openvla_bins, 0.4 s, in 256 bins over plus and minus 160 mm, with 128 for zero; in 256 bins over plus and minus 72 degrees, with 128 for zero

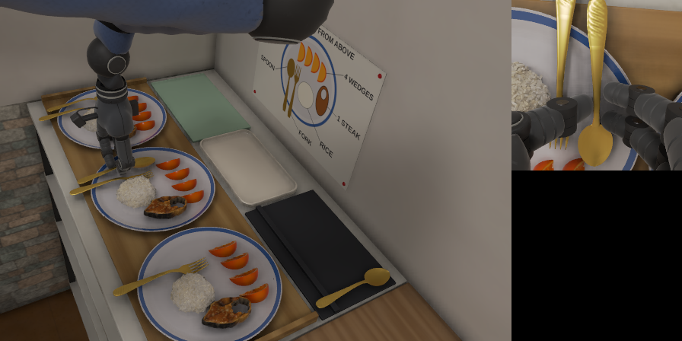R -303 -17 1074, -11 74 66, -51 -61 60, 8, tips 0 -15 175, 15 15 177, -15 16 177. Base. Camera 771, 12 -74 -66

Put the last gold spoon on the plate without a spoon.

146 117 108 128 128 128 39 128 123 130 128 132 129 128 133 129 128 128 128
